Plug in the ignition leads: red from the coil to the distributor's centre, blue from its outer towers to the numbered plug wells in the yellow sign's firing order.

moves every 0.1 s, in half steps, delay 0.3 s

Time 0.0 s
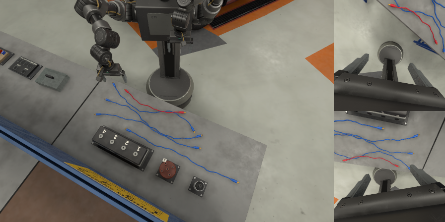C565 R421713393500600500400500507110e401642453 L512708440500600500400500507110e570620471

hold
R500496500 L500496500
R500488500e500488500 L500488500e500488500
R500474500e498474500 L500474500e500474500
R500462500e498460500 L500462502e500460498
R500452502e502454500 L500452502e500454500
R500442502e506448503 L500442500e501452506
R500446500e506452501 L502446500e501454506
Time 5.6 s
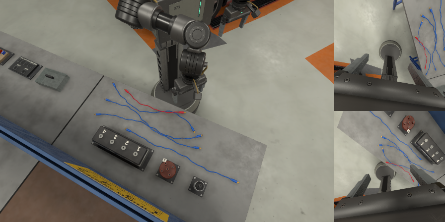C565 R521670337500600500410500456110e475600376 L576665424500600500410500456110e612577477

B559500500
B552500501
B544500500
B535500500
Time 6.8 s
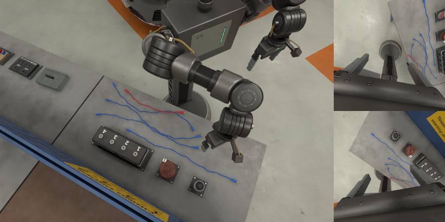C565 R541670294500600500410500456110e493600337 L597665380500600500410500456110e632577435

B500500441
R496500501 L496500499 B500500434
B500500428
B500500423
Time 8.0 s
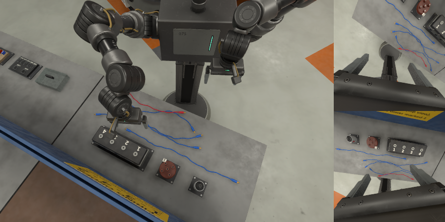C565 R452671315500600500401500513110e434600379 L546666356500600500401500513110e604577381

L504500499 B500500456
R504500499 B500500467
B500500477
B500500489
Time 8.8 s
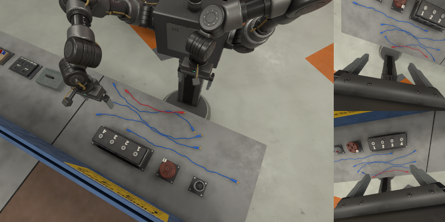C565 R423670337500600500407500536110e422600400 L524666355500600500407500535110e588577368

hold
hold
hold
hold
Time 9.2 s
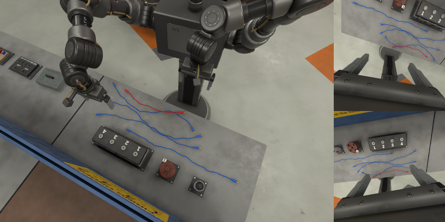C565 R424670336500600500406500535110e422600400 L525666355500600500406500535110e589577368

R501510508e490496510 L499522506500492500500
R498520520e478494522 L496546511500480500500
R494536535e462502530 L493564517502458500500
R492546545502500498500e450512532 L491566519502438500500
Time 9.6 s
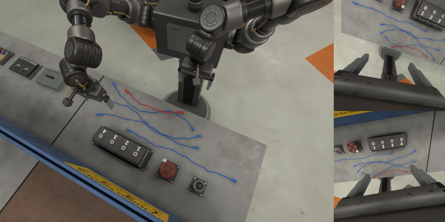C565 R423670337500600500406500535110e422600401 L524666355500600500406500535110e588578367

R493554554e444520531 L493564517504424501500
R495554554504500499500e446522529 L493558515504418501500
R496558556504500499500e444530527 L496558513504414501500
R496556554505500497500e447534523 L498556514502414500500
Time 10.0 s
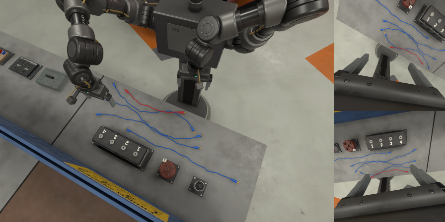C565 R422678344500600501406500535110e413601407 L523678359500600501400500503110e584582360

R494556556505500497500 L495556515502416502500
R492558555504500499500 L495556515502416502500
R492558555504500499500 L493556515502414502500e468524474
R492558555507500497500 L496556513502414502500e465522480
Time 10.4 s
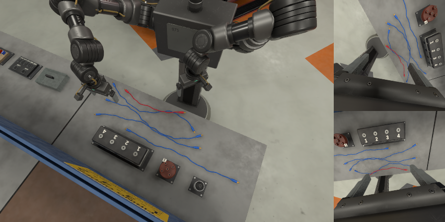C565 R421690355501600503406500535110e402608412 L522690361499600503415500447110e578588353

R494558556507496497500 L496556513501416504500e460522483
R495558554504490499460 L496556513501416504460e458526482
R495556554504482499460 L496556513502416502460e452526485
R494558556504476499460 L496556513502414502460e447530489
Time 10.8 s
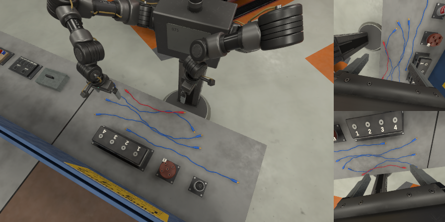C565 R420702366503600507406500535110e394614417 L521701364495600502459500409110e571593349

R495558554506470499463 L496556513499414504460e440530493
R495558554506468499500e474540508 L494556513497416504468e435530499
R493558554506466499500e470550509 L496556513497416504500e428532504
R493558554504466499500 L496556513498416502500e426534507
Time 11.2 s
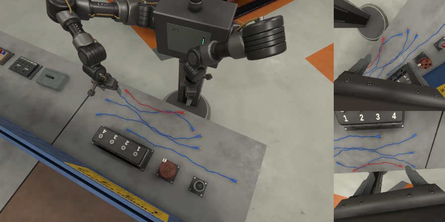C565 R419713377502599510403500522071e389620419 L520713367493600499517500401081e561598346

R493558552504466501500 L496556513498416502500e423534511
R493558554504468501500 L496558511498414502500e428550504
R495558552504468501500 L496556511497416504500e439566487
R495558552504466501500 L498556512498416502500e449582477
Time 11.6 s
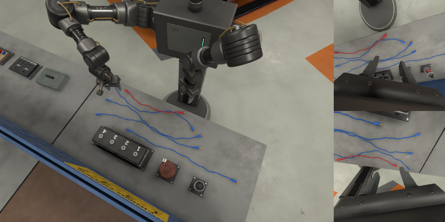C565 R417725388500599514400500499055e384629421 L519724370494600493569500427056e546605348

R495560550504466501500 L498556512498414502500e454590476
R495560550502468500500e480556509 L496556511496414501500e460598475
R493560552500466500500e477568516 L496556513496416501500e468604474
R493560552500466500500 L498558514496416499500e476608473
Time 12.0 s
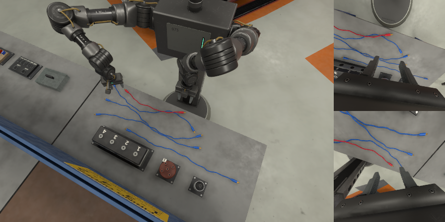C565 R416737399496599516403500475055e381637421 L518736372498599489598500478056e535621344

R493560550500466500500 L498558514496414499500e479600482
R496562548500468500500 L498558514498414498500e484588489
R496562546500468500500e487562518 L498556512498416498500e494588489
R494562546500468500500e485572528 L498556512498416498500e497584493
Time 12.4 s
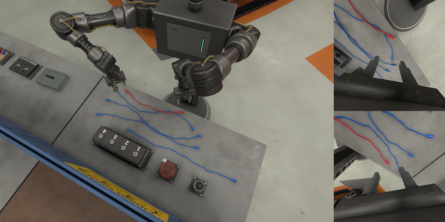C565 R415750409492598516412500453055e377649424 L517748374505599487593500536056e529642339

R494562544500470500500e489568528 L498558512496416497500
R495564542500474500500e491564529 L496560511496416497500
R496560536498482500500e494560532 L496564511498426498500
R497554528500490500500e494556533 L498568512500436500500
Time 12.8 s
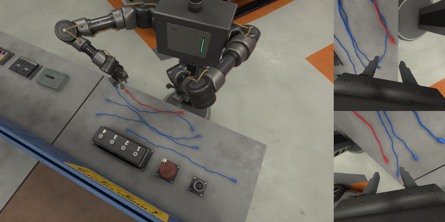C565 R414762418489598514424500435055e375662428 L517759377513599492557499582056e528658338

R499542516500496500500e497546528 L501560508500458500500
R499526506e501530518 L499544504500480500500
R501516504e498516510 L500526502
L500508502
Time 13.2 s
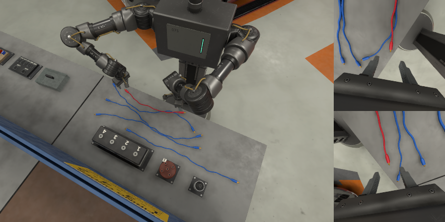C565 R413774425487598512432501426055e374673434 L516772379517598498511500599056e529671337

L500500500
hold
hold
hold
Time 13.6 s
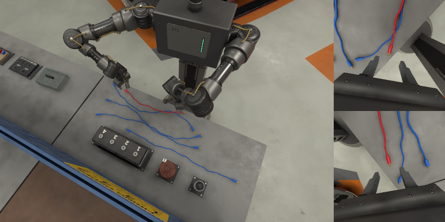C565 R413777425487598512432500426055e374675435 L516777380518598499506500600056e530674338

R500514498500498500469 L500514500500500500465e508526499
R500530498 L500530500e514550500
R500546498500500502500e505540507 L502546500e514558502
R500554498e506548511 L502556498498500502500
R500560500e506546509 L502560498
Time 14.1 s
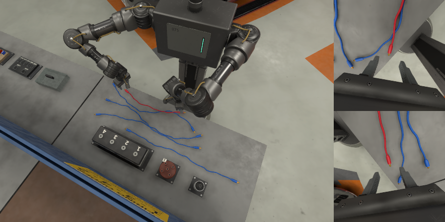C565 R413779425487598512433500426055e374677435 L516779380518598499506500600050e531679337

R500560500e508536503 L500558502e512558510
R500550500e508528501 L500550502e521562506
R500538500e504520501 L502540500
R502524500 L502524498500500500500
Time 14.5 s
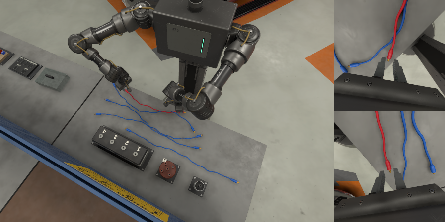C565 R413790425487598512433500426024e376686436 L516790380517599498507501600021e533689339

R502514500 L500514500
hold
L500504502
hold
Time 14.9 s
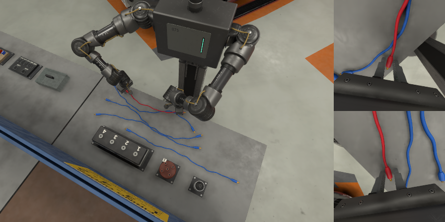C565 R413797425487598512433500426024e377689435 L516797379517598498506501600021e535696340

R498504500500500500475 L500504502502500500479
hold
hold
hold
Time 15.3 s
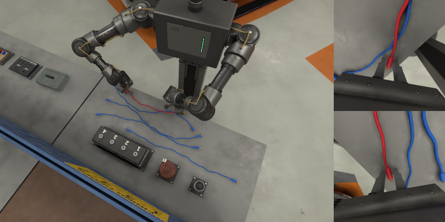C565 R413797425487598512433500426024e377689435 L516797379517598498506501600021e535696340

hold
hold
hold
hold
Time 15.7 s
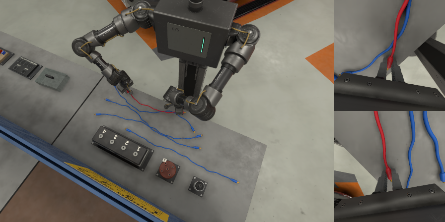C565 R413797425487598512433500426013e377690436 L516797380517599499507500600013e535696340

R504480491 L496482497
R514456480498500500500 L493460493
R531430461497500495500 L494434477499500504500
R543420441492500490500 L498424463501500508500
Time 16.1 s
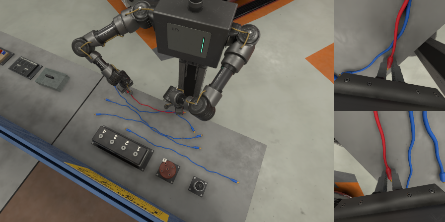C565 R413796425487598512433500426013e377689435 L516796380517599499507500600013e535695340

R555418418481500478500 L506420444501500518500
R561424405471500468500e481452525 L512424431503500529500
R567432398465500459500e479464549 L516430422504498537500
R567438396459500454500e483478562 L518436420503496541500
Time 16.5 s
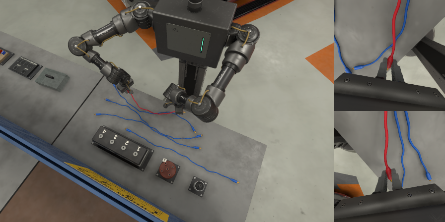C565 R421781413494600505433500426013e376682431 L515782373511599499506500600013e541684332

R568442392458500452500 L523442415501488543500
R566446390455500454500 L524446413501482543500e685474474
R567450388455500454500 L524450409499476542500
R565454388455500454500 L525454407497474542500
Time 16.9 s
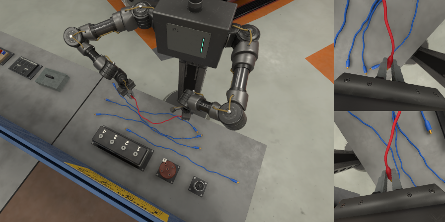C565 R434768393523595480433500426013e373676440 L519768356484599500503500600013e572674319

R565458388458500452500 L527458407495472542500
R567462386457502454500 L527460405493472541500
R568466382461504459500e523558459 L528464401491470541500
R568472382465508465500e531560442 L528470399489470541500
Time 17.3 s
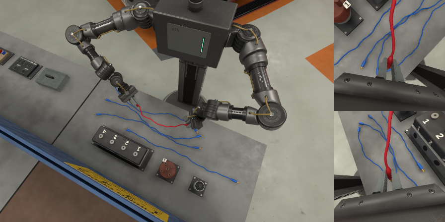C565 R447759370550574455433500426013e373682444 L524759338457590493485500599013e608673321

R566478380476518477500e540558426 L530476398487472540500
R566486382486530487500 L530480398485472540500
R565492384495538495500 L530484398483472540500
R565498384498544498500 L531490396481470537500e540538538
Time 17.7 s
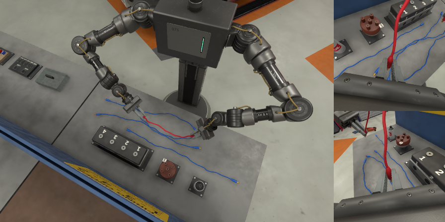C565 R461753347562548438429500430013e379693432 L529752318437574477465500594013e633678331

R565502384500546500500 L531498394482470531500e518534524
R563508383500546502500 L529502391485470526500e500532510
R560510381500546502500 L526506389489470516500e484526497
R557514384500544500500 L517512391495472507500
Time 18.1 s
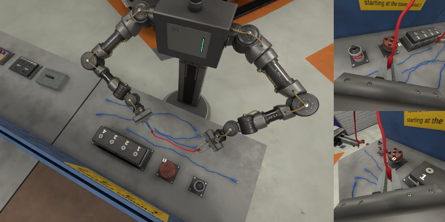C565 R474751323544545422413500451013e393704414 L536750296428553455447500585013e642685339

R553514383500540500500e627530415 L505514393500480502500
R549518385502534500500e630518421 L494518397500488500500
R540520391502524500500e617506433 L480520407
R531522406500514500500 L471520424
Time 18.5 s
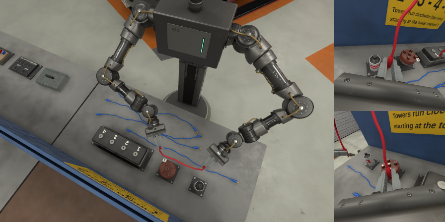C565 R486753299520545413402500478013e416712395 L540751274434545440433500574013e637689337

R518520430 L469516448502498500500
R510514453500502502500 L473510469
R502508478 L484506489
L494502499
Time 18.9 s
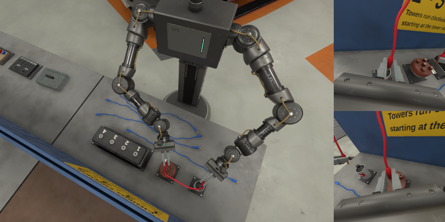C565 R493757280510545411401501489013e436713384 L536755258435545438431499572013e626692332

hold
hold
hold
hold
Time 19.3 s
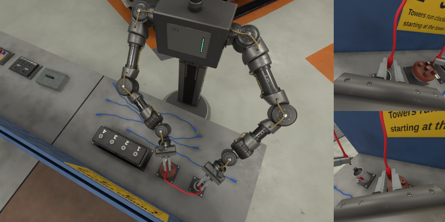C565 R493758277509545411401500490013e439713383 L534756256436545438431499572013e623693331

hold
R500500500498500500500 L500500502498500500500
R500506502486500498500 L502506502491500506500
R497512506474500497500 L504512503485500516500
R494518509466500496500 L505516505480500521500
R497516508466500496500 L508516503480500521500
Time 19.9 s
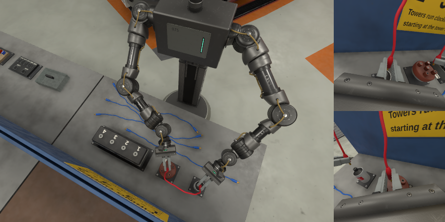C565 R493758277509544411401500490013e439714383 L534756256435544438431500572013e623694331

R499516506472500497500 L507518505483500517500
R499516506480500498500 L504516503488500512500
R499516504 L502516502
R498514502 L500514500
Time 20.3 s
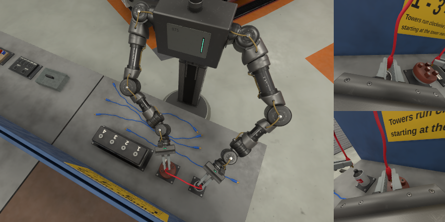C565 R492761278510524403401500489013e444721387 L535759257431528434431500572013e622704336

R500512500 L500514502
R500512500e509500497 L498512502
R500508500
L500506500500500500500
